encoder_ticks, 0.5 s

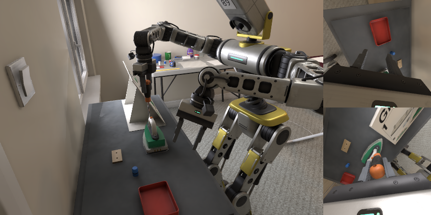R joints 113 25 -104 80 -69 89 106, 498 -112 251, 0 0 -100, -81 -59 0, 33. L joints 93 55 -88 109 73 -80 -71, 507 240 191, 41 2 -91, 74 -59 32, 54. Torso joints 400. Base. Camera 783 717 574, -35 -83 -43, -91 41 -4
3328,2331,862,2960,1263,3066,3258,33,3106,2679,1042,3286,2877,1141,1235,54,400,0,0,2048

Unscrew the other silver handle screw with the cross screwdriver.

3308,2331,876,2961,1244,3068,2981,0,3106,2679,1041,3286,2876,1142,1235,54,400,0,0,2048
